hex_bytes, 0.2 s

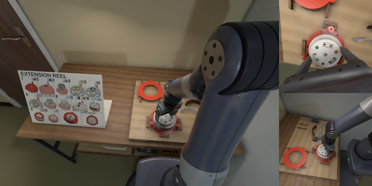R 139 630 351, -2 100 2, 91 1 41, 96. Base. Camera 1511, 0 78 62, 100 0 0

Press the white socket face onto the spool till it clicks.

8077F18088047F77BD365800800800
